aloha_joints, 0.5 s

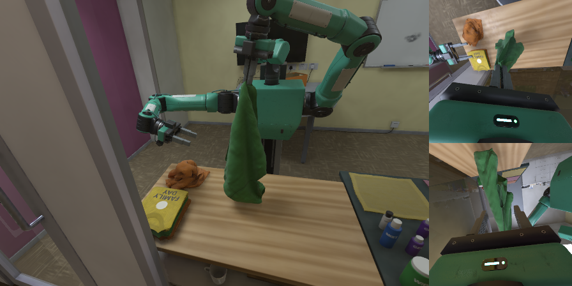R joints 101 78 -95 104 -18 67 -77, 514 -294 1086, 0 95 -30, -100 0 0, 60. L joints 141 7 -102 66 -36 96 42, 513 -62 1319, 0 -18 -98, 33 93 -17, 4. Torso joints 542. Base. Camera 1183 34 1458, -83 -28 -48, -28 96 -7
[2.464, 0.121, -1.787, 1.157, -0.632, 1.682, 0.737, 0.03, 1.761, 1.360, -1.661, 1.821, -0.317, 1.161, -1.341, 0.55, 0.542, 0.000, 0.000, 0.000]

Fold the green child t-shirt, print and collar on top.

[2.517, 0.119, -1.874, 1.170, -0.560, 1.648, 1.056, 0.00, 1.762, 1.360, -1.660, 1.821, -0.316, 1.162, -1.340, 0.55, 0.541, 0.000, 0.000, 0.000]
